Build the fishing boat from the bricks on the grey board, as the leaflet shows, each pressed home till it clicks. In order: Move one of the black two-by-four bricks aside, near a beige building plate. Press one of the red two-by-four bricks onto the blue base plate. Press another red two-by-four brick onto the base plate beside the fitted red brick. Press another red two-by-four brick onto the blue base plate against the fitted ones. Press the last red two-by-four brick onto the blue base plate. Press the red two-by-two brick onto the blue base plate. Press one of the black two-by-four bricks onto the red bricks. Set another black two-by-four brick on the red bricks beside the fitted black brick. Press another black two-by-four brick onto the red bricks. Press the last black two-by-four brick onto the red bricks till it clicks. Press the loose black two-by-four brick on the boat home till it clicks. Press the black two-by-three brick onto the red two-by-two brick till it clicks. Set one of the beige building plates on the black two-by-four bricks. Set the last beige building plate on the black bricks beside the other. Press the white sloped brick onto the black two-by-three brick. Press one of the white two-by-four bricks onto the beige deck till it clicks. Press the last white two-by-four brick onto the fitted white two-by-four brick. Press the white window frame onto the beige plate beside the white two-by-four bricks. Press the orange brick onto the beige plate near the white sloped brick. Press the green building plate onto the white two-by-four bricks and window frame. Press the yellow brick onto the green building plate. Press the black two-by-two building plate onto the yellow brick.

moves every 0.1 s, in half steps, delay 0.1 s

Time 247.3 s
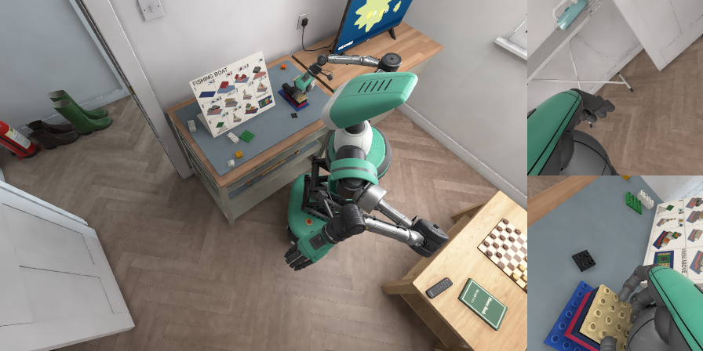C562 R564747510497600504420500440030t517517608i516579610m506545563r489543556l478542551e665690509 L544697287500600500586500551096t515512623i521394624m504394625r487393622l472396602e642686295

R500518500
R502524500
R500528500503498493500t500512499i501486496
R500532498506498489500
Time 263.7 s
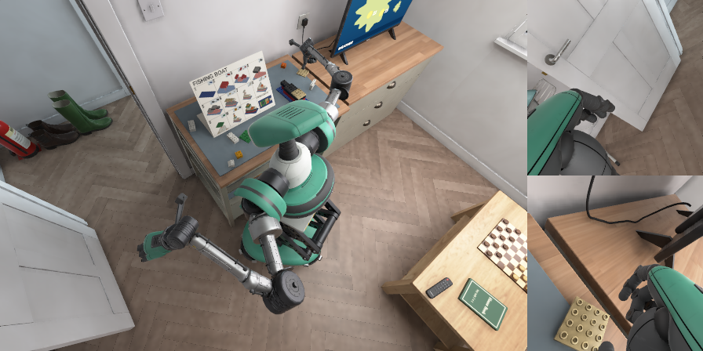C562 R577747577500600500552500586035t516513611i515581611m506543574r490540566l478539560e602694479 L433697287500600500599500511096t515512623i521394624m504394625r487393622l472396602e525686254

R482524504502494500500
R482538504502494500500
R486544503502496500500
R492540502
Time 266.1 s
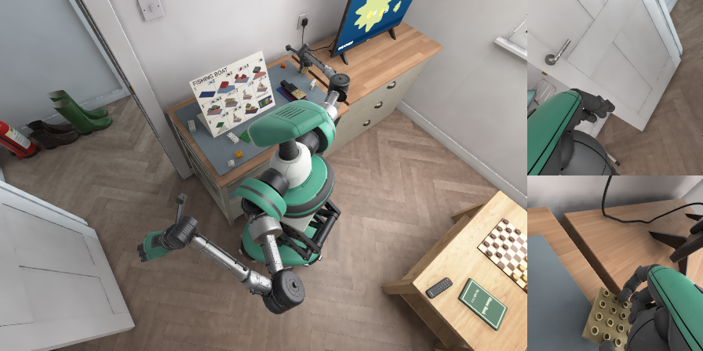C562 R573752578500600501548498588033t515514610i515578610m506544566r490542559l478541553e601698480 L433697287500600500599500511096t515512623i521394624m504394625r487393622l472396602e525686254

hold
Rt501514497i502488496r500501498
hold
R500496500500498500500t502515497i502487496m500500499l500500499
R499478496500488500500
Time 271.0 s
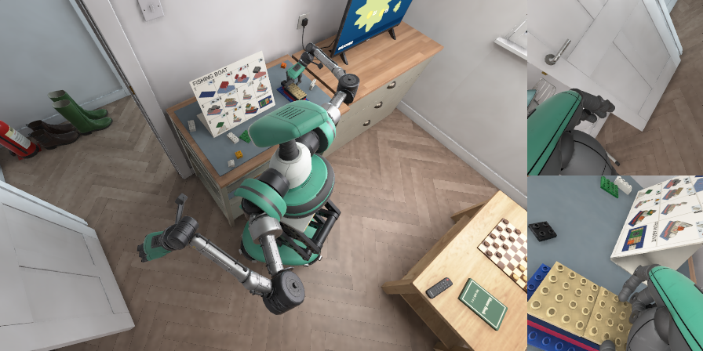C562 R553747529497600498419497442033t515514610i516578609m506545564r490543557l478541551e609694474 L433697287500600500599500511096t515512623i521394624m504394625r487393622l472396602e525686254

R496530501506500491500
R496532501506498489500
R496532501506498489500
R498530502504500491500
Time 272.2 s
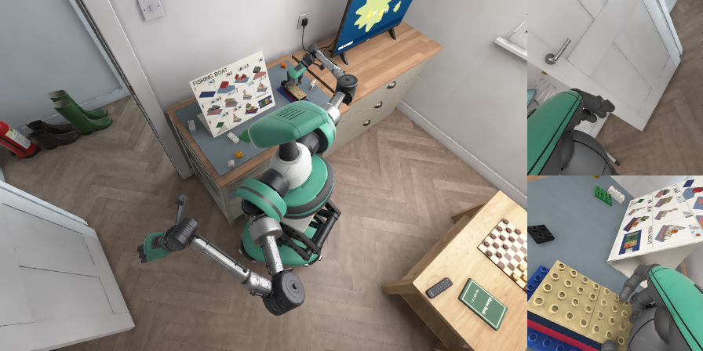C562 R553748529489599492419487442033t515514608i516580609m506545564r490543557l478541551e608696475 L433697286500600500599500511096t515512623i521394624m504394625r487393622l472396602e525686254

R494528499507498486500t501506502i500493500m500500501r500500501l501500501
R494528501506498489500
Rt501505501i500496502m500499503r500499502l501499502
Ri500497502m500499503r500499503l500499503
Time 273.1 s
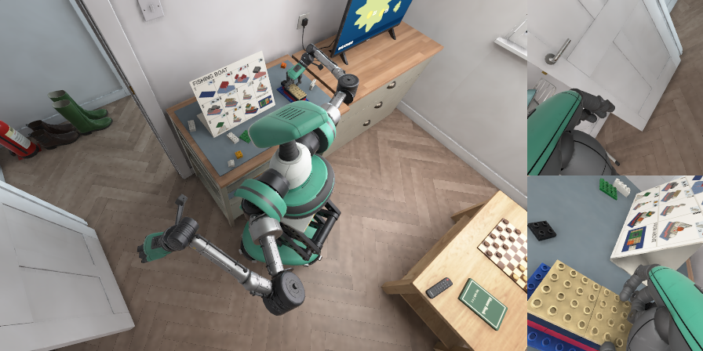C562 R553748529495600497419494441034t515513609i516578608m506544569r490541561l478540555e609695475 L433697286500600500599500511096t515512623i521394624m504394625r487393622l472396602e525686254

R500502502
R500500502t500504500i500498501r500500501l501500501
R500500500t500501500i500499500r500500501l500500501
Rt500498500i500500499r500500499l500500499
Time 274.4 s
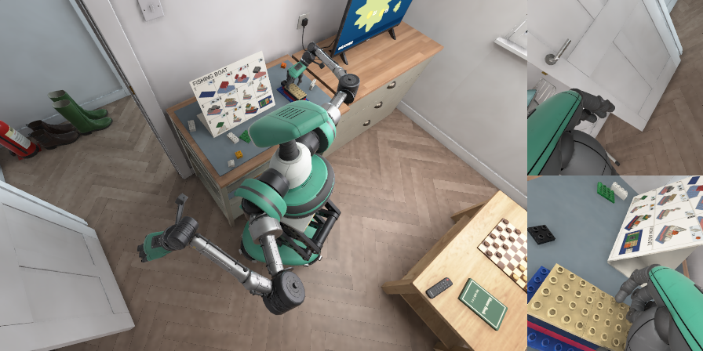C562 R554746529494600496419493442042t515508618i515585621m506544573r490540565l479539558e609694474 L433697287500600500599500511096t515512623i521394624m504394625r487393622l472396602e525686254

R493498506i500507500
R488488513501500496500i500497498
R485490517501500496500t500502497i500493497
R489496515501500496500t500505492i500491493
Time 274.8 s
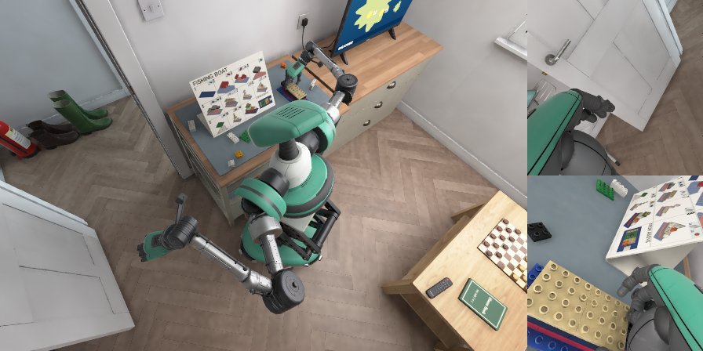C562 R551745531496600497419495441042t515509617i515588620m506544574r490540566l479539560e606696476 L433697287500600500599500512096t515512623i521394624m504394625r487393622l472396602e525686254

R495502507i500494493
R500508502t500502499i500498500
R502512500t500506500i501494499m500500499r500500498l500500499
R500512498t500502500i500498499m500500501r499500500l501500500
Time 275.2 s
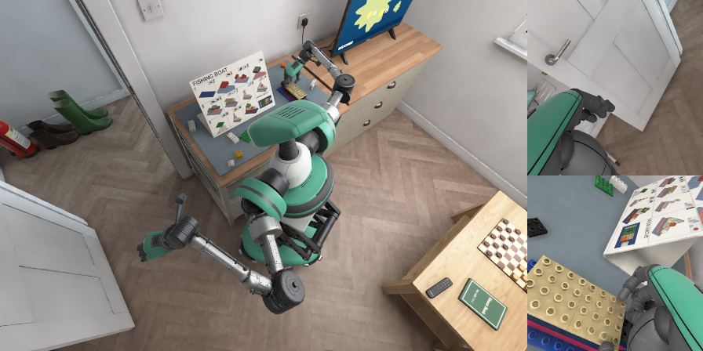C562 R551747532497600497419496441035t515514612i515583615m506544574r490540566l479539560e606697477 L433697287500600500599500511096t515512623i521394624m504394625r487393622l472396602e525686254

R500514500t500504498i501494497m500500499r500500499l500500499
Rt500504499m500500497r500500498l500500498
Ri501495500r500500497
Rm500500497l501500498
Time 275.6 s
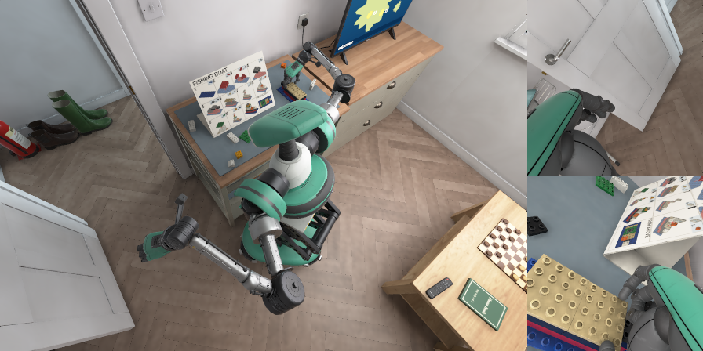C562 R550747532497600497419496441035t515514611i515583613m506544571r490540563l479539557e606697477 L433697287500600500599500511096t515512623i521394624m504394625r487393622l472396602e525686254

Rr500501498l501501498
R502512502
R502520502
R502526500501500496500
R502530500506500491500
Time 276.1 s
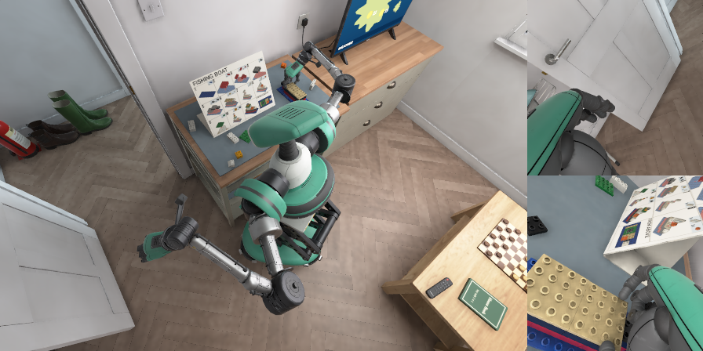C562 R550748532497600498419496442035t515513610i515583613m506544570r490541562l479540556e606697477 L433697286500600500599500511096t515512623i521394624m504394625r487393622l472396602e525686254

R500532500508500488500
R500532500507500486500
R500532502506500489500
hold
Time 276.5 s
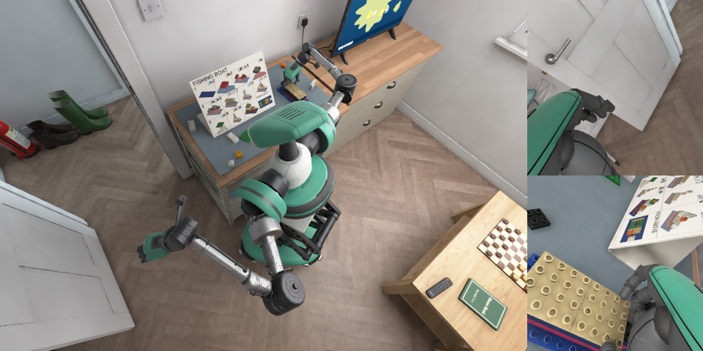C562 R550749532504600505419506442036t514513609i515585613m506544570r490541562l479540556e607696476 L433698286500600500599500511096t515512623i521394624m504394625r487393622l472396602e525686254

R500524502495500503500
R503524504486498513500
R505524505481498518500
R505526505478500521500
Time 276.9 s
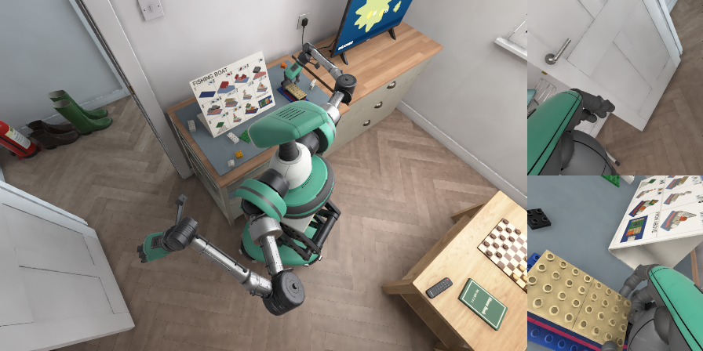C562 R551751532496600497419494441037t514513610i515586614m506544570r490541562l479540556e606697477 L433697286500600500599500511096t515512623i521394624m504394625r487393622l472396602e525686254

R503518504484500520500
R502508502492500510500t501506500i501489499m500500499
R502506502500500498500t501507500i501488499r500500499
R500506500508500488500t501508499m500500499l500500499
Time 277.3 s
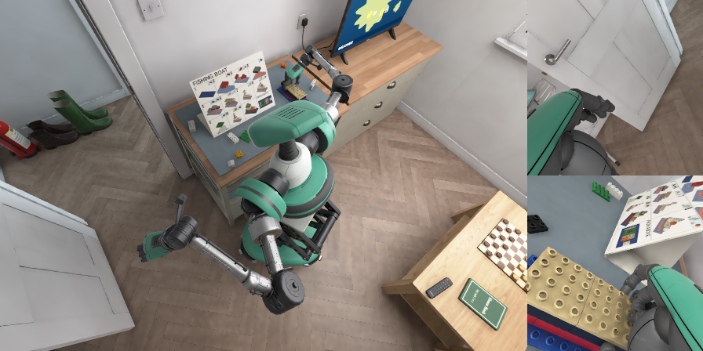C562 R551751532490599492420487442037t514513611i515587614m506544569r490541561l479540556e604699478 L433697287500600500599500511096t515512623i521394624m504394625r487393622l472396602e525686254

R498506500510502488500i501486498m500500499
Rt501509498m500500498r500501499l500500499
R500504500502500498500
Rt501511498i501485498m500500498r500501498l500501499
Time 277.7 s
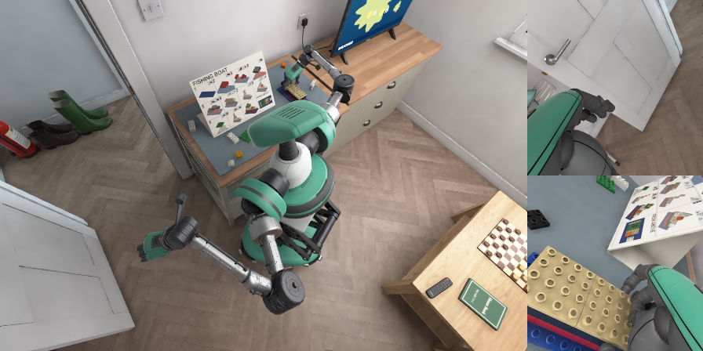C562 R550752532495600496419494441037t514513611i515586613m506544567r490542560l479540555e605698477 L433697287500600500599500511096t515512623i521394624m504394625r487393622l472396602e525686254

hold
R502502502t501513498i501483498l500500498
R502500502t501514497i502482498m500501499r499500498
R502498502500500500500t501507499i501491500m500500499r500500499l500500499
Rt501500500i501500500m500500501r500500501l500500501
Rt500499502i500501502m500499501
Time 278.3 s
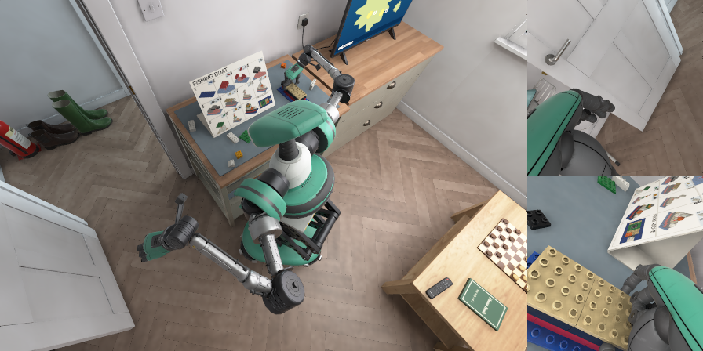C562 R551751532495600496419494441038t515513611i515586614m506544565r490542558l478541553e605698477 L433697287500600500599500511096t515512623i521394624m504394625r487393622l472396602e525686254

Ri500501503
Rt500498504i500501504
Rt500497505i500502504
Rt500493510i500506509m500500503r500500502l500500502
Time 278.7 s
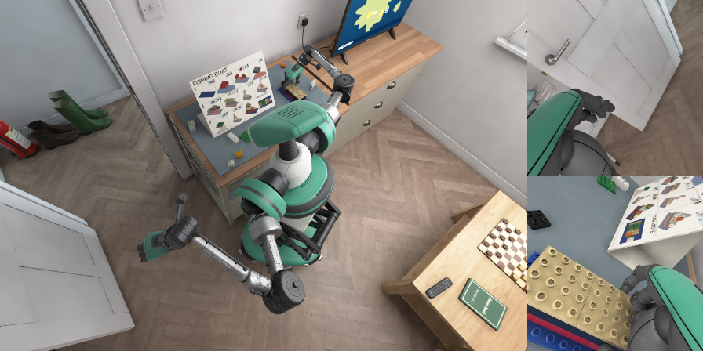C562 R551751532495600496419494441042t515510616i515590618m506543566r490542559l478541554e605698477 L433697287500600500599500511096t515512623i521394624m504394625r487393622l472396602e525686254

Rt500490509i500507507m500500505r500499504l501498503
Rt501493505m500500506r500499504
Rt503496501i500500501r500498503l501499503
Rt502497500m500500503r500499503
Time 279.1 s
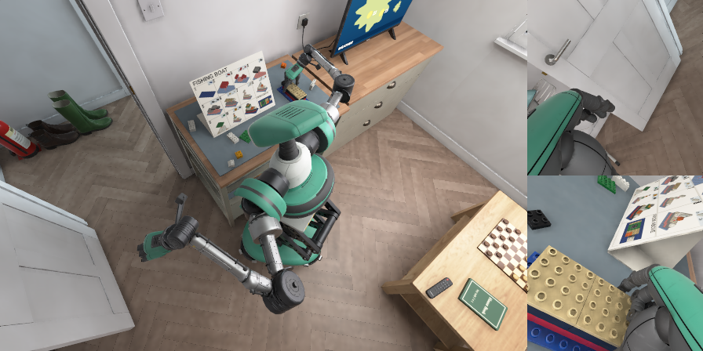C562 R551751532495600496419494441055t516500624i515597625m506543573r490541564l479539557e605697477 L433697287500600500599500511096t515512623i521394624m504394625r487393622l472396602e525686254

Rt499498500i500499500
Rl500500501
Rl500500501
R500494500
R500482500
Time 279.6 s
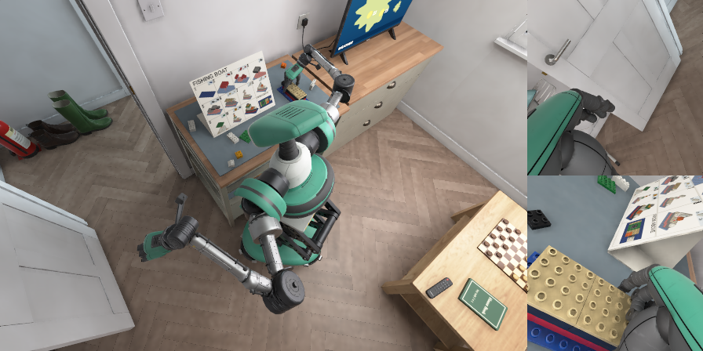C562 R551751532495600496419494441056t515498624i515595625m506543574r490540566l479539559e605697477 L433697287500600500599500511096t515512623i521394624m504394625r487393622l472396602e525686254

R500462498
R500438498
R500442500
R500470500
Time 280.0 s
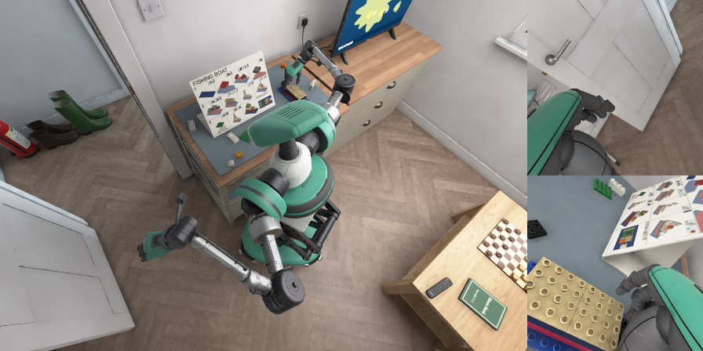C562 R551742532495600497419494441056t515498624i515595625m506543574r490540566l479539559e606697477 L433697287500600500599500511096t515512623i521394624m504394625r487393622l472396602e525686254

hold
hold
hold
Rm500500501
Rt500497500i502503500m499501512
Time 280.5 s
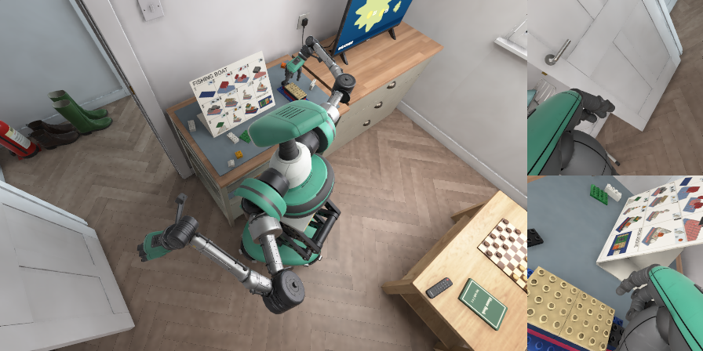C562 R551740532495600496419494441056t515498624i515596625m506543575r490540566l479539559e606697477 L433697287500600500599500511096t515512623i521394624m504394625r487393622l472396602e525686254

Rt500494500i505507500m499513534
Rt500491499i506509499m499544546
Rt500493499i506506499m501557536
Rt500496499m501545515
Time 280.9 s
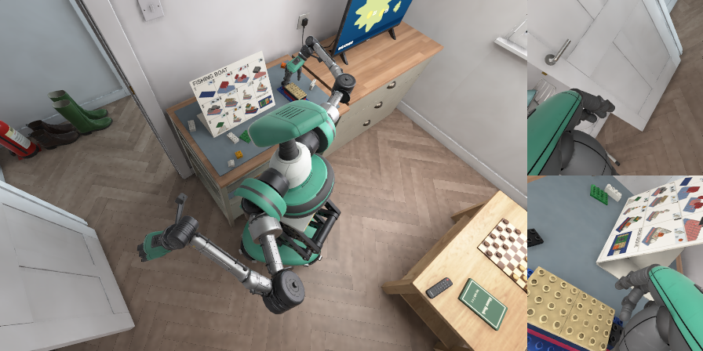C562 R551740532495600496419494441089t515490624i522605625m505582624r490540566l479539559e605697477 L433697287500600500599500511096t515512623i521394624m504394625r487393622l472396602e525686254

Rm501525502
hold
hold
R488490480500496500500t500505501i500492501m500493499
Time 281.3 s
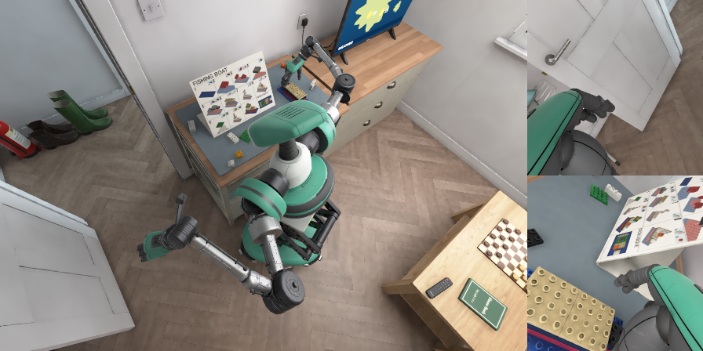C562 R551740532495600496419494441096t515488623i523606624m506606626r490540566l479539559e605697477 L433697287500600500599500511096t515512623i521394624m504394625r487393622l472396602e525686254

R473478457500488500500t500510501i500487501m500488499
R457468431500482500500t500513501i500487500m500489500
R445464413500478500500t500513500i500489500m500489500
R438468397500474500500t500512500i500488500m500488500
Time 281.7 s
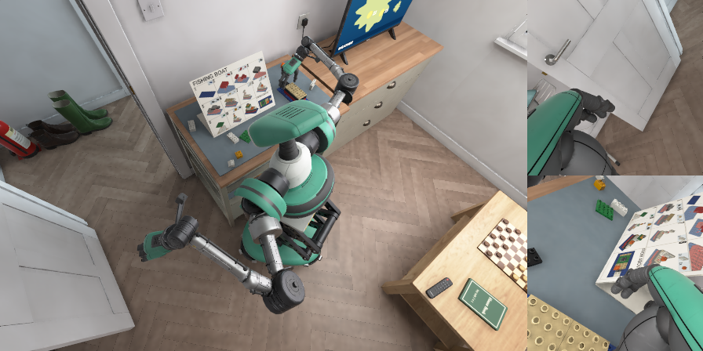C562 R541733516496600497429495430071t515504624i523588625m506591625r490540566l479539559e609694474 L433697287500600500599500511096t515512623i521394624m504394625r487393622l472396602e525686254

R432476388500470500500t500512500i500489500m500488500
R427484384500470500500t500506500i500495500m500494500
R427488382500470500500t500504500i500497500m500495500
R426492381500470500500t500503500m500496500
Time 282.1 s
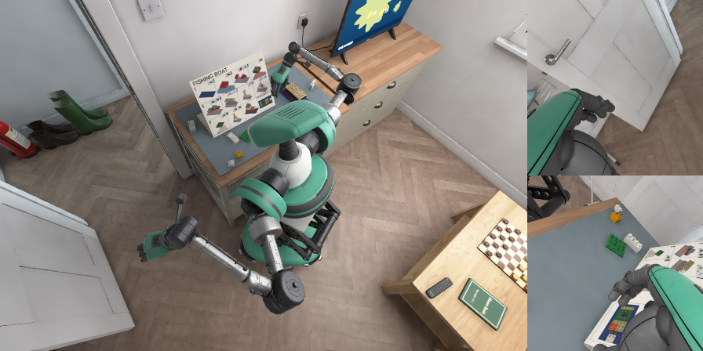C562 R528730494498600497444496417054t515512624i523580625m506582625r490540566l479539559e609693474 L433697287500600500599500511096t515512623i521394624m504394625r487393622l472396602e525686254

R426496381498470500500t500502500m500499500
R426498381498470500500t500509499i500494499m500496499r500500499l500500499
R426498381500470500500t500502500i500499500m500499500r500500501l500500501
R426500381500470500500t500508499i500496499m500495499r500500499l500500499e417544542
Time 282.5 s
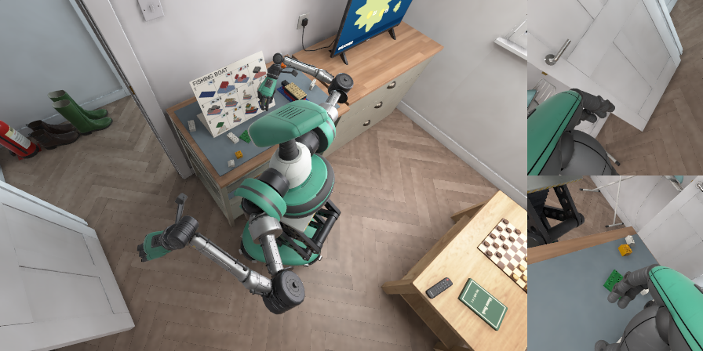C562 R513729468499600498464498407044t515518624i523576625m506578625r490540565l479539559e598700481 L433697287500600500599500511096t515512623i521394624m504394625r487393622l472396602e525686254

R426500381500470500500t500497500i500503500m500501500r500500501l500500501e396544538
R426500381500470500500e384544532
R428504380498470500500
R429508382500470502500
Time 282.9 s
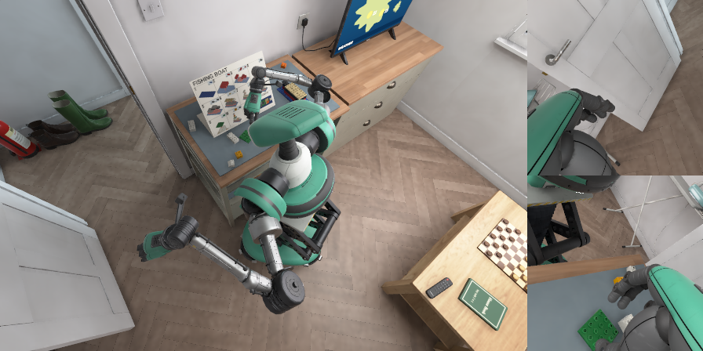C562 R498730442501600498486498401047t515516624i523578625m506578625r490540566l478539560e573710488 L433697287500600500599500511096t515512623i521394624m504394625r487393622l472396602e525686254

R427510382500472502500
R427516382500472500500e359522478
R429522384500470500500e364514465
R435532393500472502500e380514455
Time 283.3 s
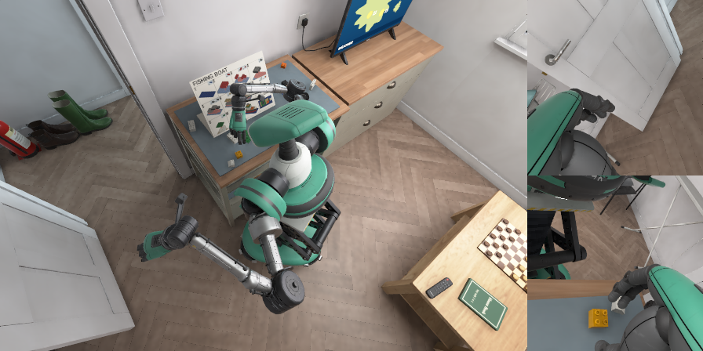C562 R483733417501600499508499400048t515516624i523578625m506578625r490540566l478539560e542715483 L433697287500600500599500511096t515512623i521394624m504394625r487393622l472396602e525686254

R444542405500476502500e402518451
R460546433500480502500
R475542460500484502500
R489528484
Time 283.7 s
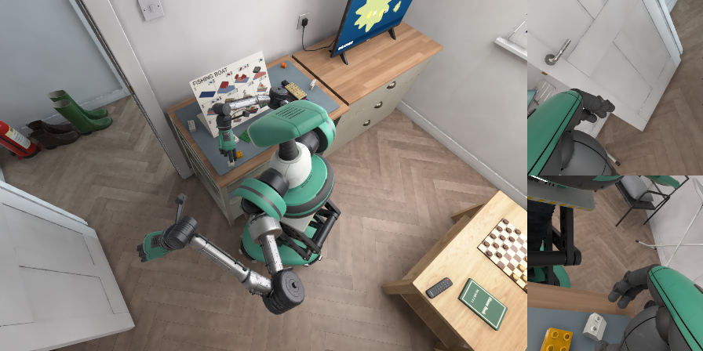C562 R474742402501600500524500403048t515516624i523579625m506578625r490540566l478539560e526719474 L433697287500600500599500511096t515512623i521394624m504394625r487393622l472396602e525686254

hold
hold
hold
R502512500
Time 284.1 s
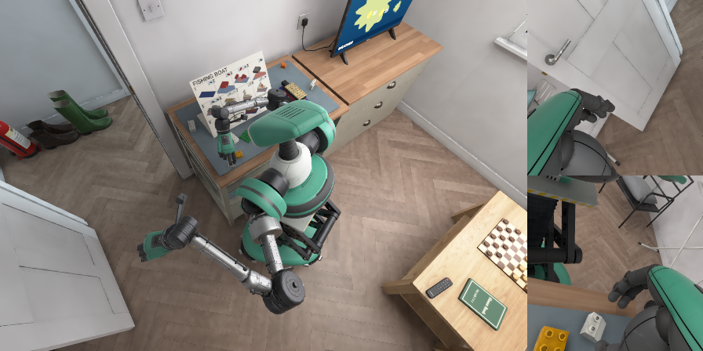C562 R474743401500600500524500403048t515516624i523579625m506578625r490540566l478539560e526719474 L433697287500600500599500511096t515512623i521394624m504394625r487393622l472396602e525686254

R502524500
R502534500498502500500
R502538500
R502538502
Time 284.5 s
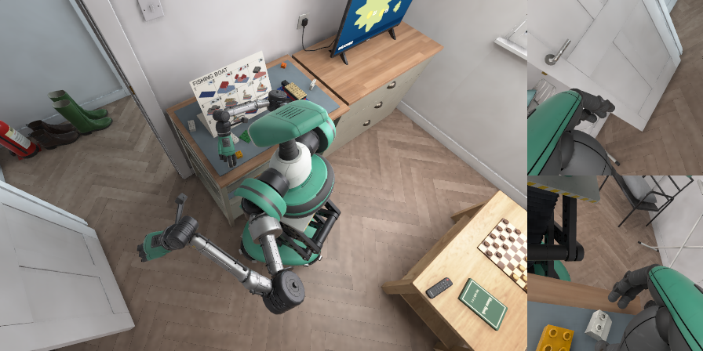C562 R474750401500600499523499403048t515516624i523579625m506578625r490540566l478539560e528723474 L433697287500600500599500511096t515512623i521394624m504394625r487393622l472396602e525686254

R502532502
R502524500
R500512500
R500504500
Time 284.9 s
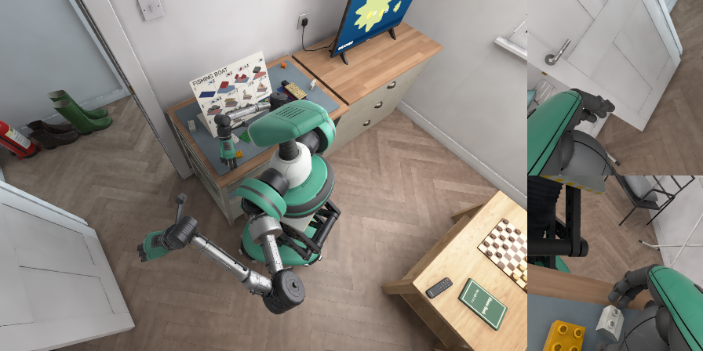C562 R474755401500600499523499403048t515516624i523579625m506578625r490540566l478539560e529725474 L433697287500600500599500511096t515512623i521394624m504394625r487393622l472396602e525686254

hold
hold
Rt500503500i500498500m500498500
Rt500508500i500492500m500493500
Rt500512500i500489500m500489500
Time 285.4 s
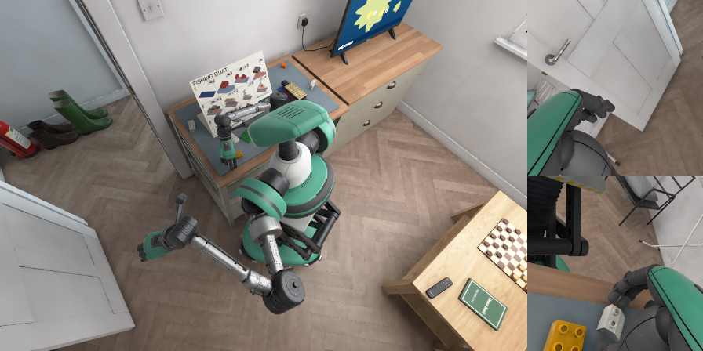C562 R474755401500600499523499403042t515519624i523576625m506576625r490540566l478539560e529725474 L433697287500600500599500511096t515512623i521394624m504394625r487393622l472396602e525686254

Rt500511500i500489500m500489500
Rt500509500i500489500m500489500
Rt500500499i500501500m500501500
Rt501505498i500500499m500500499r500500498l501500498
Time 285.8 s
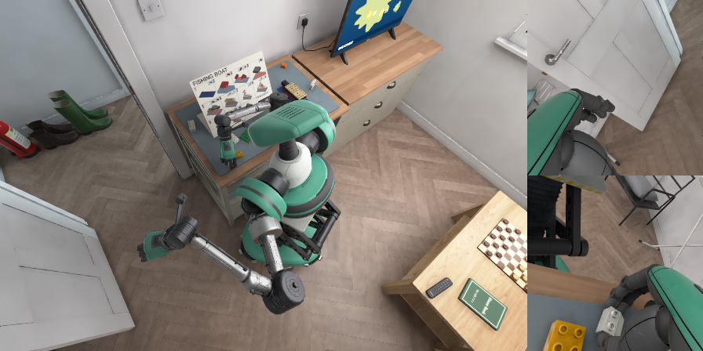C562 R474755401500600499523499403029t515524625i524567626m506568626r490540566l478539560e529725474 L433697287500600500599500511096t515512623i521394624m504394625r487393622l472396602e525686254

Rt501511497i499498499m500498498r500500497
Rt501511498i499496499m500495498l501500497
R500492500t501511498i499493499m500493498r500500497l501500497
R500482500r500500497
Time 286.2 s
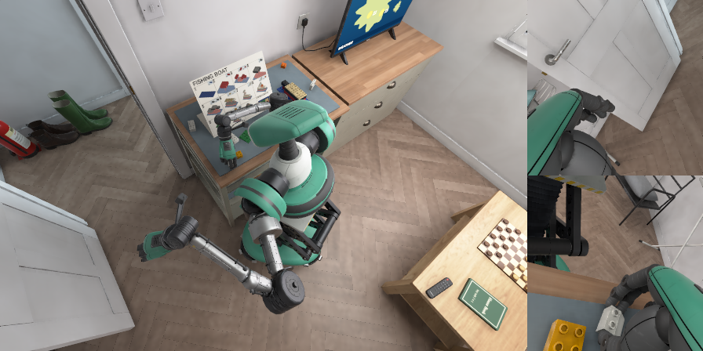C562 R474755401500600499523499403028t515526624i523569625m506569625r490540563l479539557e529725474 L433697287500600500599500511096t515512623i521394624m504394625r487393622l472396602e525686254

R500464498r500500497l500500497e493480504
R500454498t500512497r500500497
R500468500r500500497l500500498
hold
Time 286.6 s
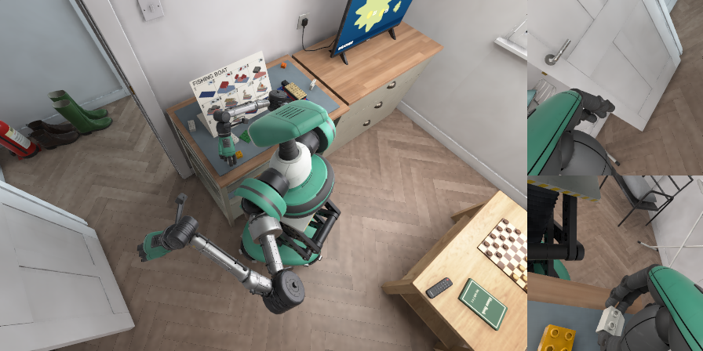C562 R474747401500600499523499403027t515526624i523568625m506568625r491540559l479539554e528721475 L433697287500600500599500511096t515512623i521394624m504394625r487393622l472396602e525686254

Rt501512497r499501498l500501498
hold
R502496502
R509484512500504500500r500501499l500501499
R518472529500508500500
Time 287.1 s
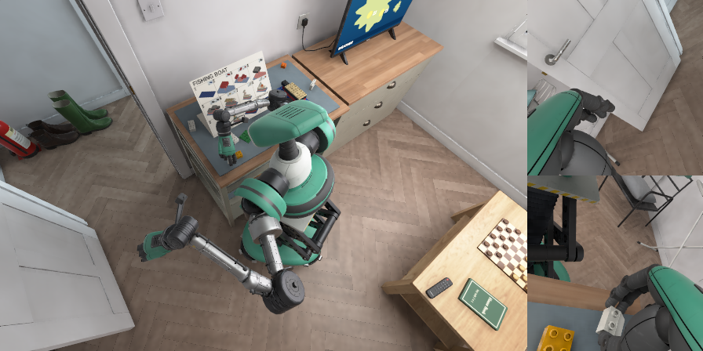C562 R474747402500600499523499403027t515526624i523568626m506568625r490541557l479540552e529721475 L433697287500600500599500511096t515512623i521394624m504394625r487393622l472396602e525686254

R537470558500514500500
R554474583500518500500r500501499l500501499
R565476599500522500500e618480547
R571478606500524500500e631474540
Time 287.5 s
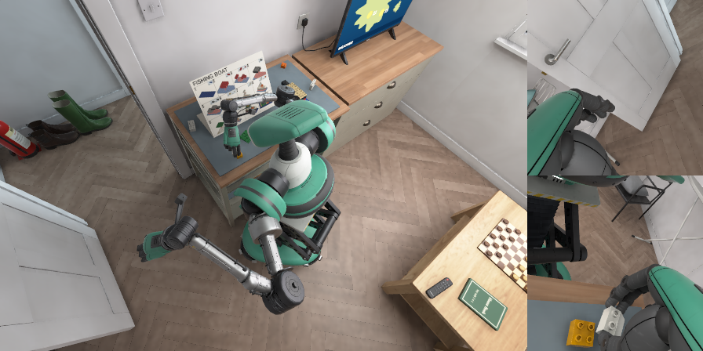C562 R485740419499600499509499400027t515526624i523568626m506568625r490542556l478542551e547718484 L433697287500600500599500511096t515512623i521394624m504394625r487393622l472396602e525686254

R574482609500526498500e638470526
R574486611500526498500
R572486612502526498500
R574490611502526498500
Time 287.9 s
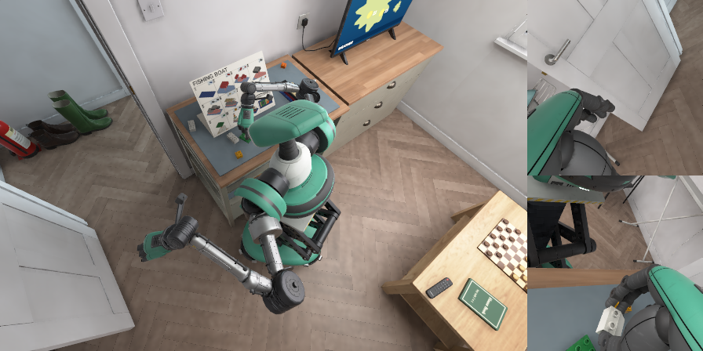C562 R498737439499600499492499400027t515526624i523568626m506568625r490542556l478542550e577711487 L433697287500600500599500511096t515512623i521394624m504394625r487393622l472396602e525686254

R575494613500526498500
R573494614500526500500
R572496612502524500500
R574498611502524498500
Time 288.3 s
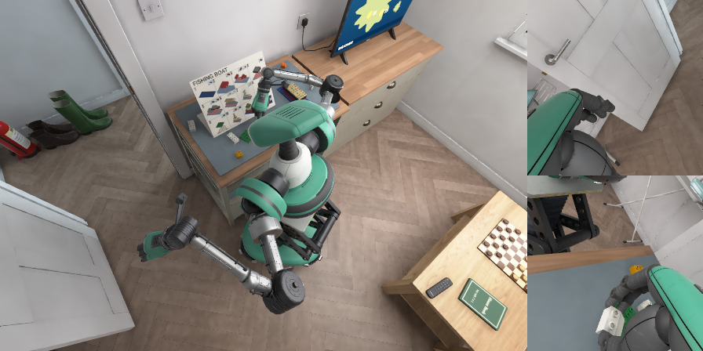C562 R514736463499600499473499404027t515526624i523568626m506568625r490542556l478542550e601699480 L433697287500600500599500511096t515512623i521394624m504394625r487393622l472396602e525686254

R574498611502526498500
R572498612502526498500e543474469
R572500612502526498500e528486478
R572500612502526500500
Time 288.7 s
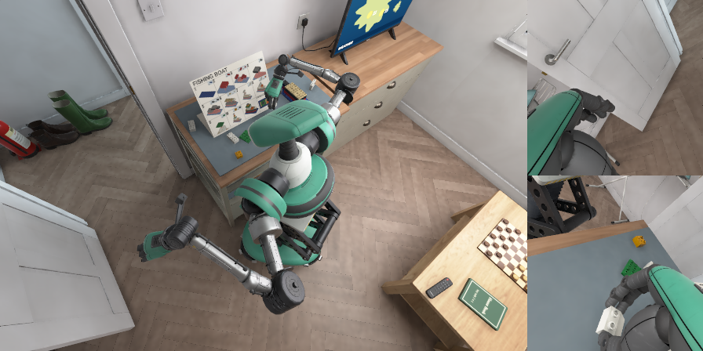C562 R529735487499600499455499411027t515526624i523568626m506568625r490542556l478542550e611692473 L433697287500600500599500511096t515512623i521394624m504394625r487393622l472396602e525685254

R571500614502526500500
R565500615502524498500
R557502617500524498500
R545502619502526498500
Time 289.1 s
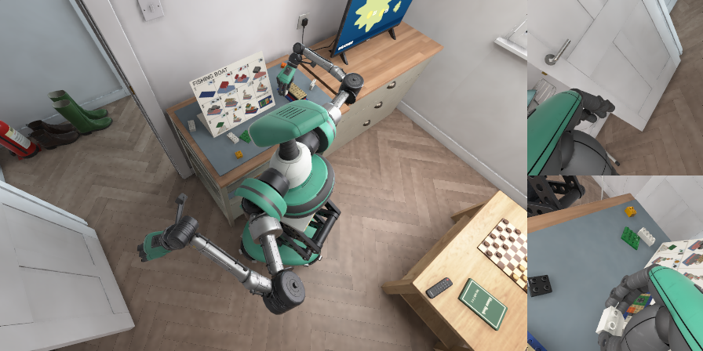C562 R545735515499600499437499422027t515526624i523568626m506568625r490542556l478542550e610693474 L433697287500600500599500511096t515512623i521394624m504394625r487393622l472396602e525685254

R520502616502524498500
R493504606502522498500
R483518575500518498500
R487528544500514498500
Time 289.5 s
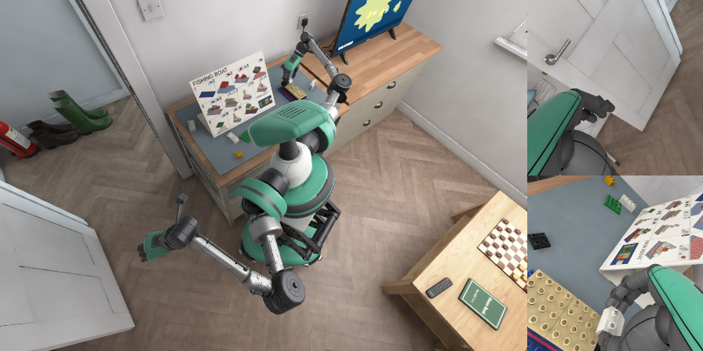C562 R547736536499600499426499433027t515526624i523568626m506568625r490542556l478542550e595702483 L433697287500600500599500511096t515512623i521394624m504394625r487393622l472396602e525685254

R492520520
hold
hold
R498500500502500500500
